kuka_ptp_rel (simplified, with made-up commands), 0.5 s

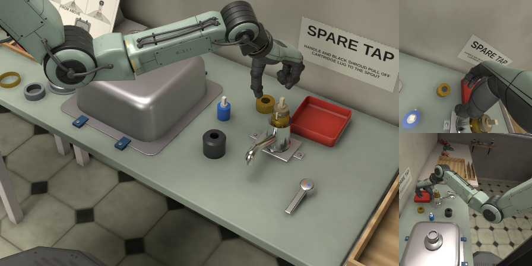R joints 41 22 79 14 -67 -22, 603 -368 115, 0 0 -100, 94 -34 0, 61, tips 20 16 149, 31 96 150, 8 96 150, -14 48 80. Torso joints 743. Camera -339 -881 974, 57 45 -69, 61 -79 -1

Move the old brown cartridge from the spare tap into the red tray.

PTP_REL {A1 -0.58, A2 -1.80, A3 9.48, A4 -22.93, A5 -7.32, A6 36.93}
GRIP(60.3)
